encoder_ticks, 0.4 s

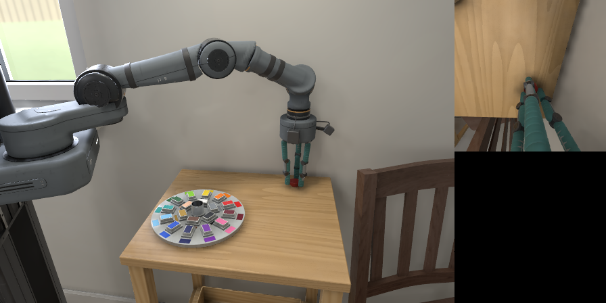R joints -25 31 72 45 -21 74 131, 706 20 21, 0 0 -100, -40 92 0, 31. Torso joints 760. Base. Camera 307 -753 500, 22 89 -41, 97 -26 -4
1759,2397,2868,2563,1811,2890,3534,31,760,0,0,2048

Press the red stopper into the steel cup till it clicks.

1685,2501,2762,2688,1819,2866,3512,23,760,0,0,2048
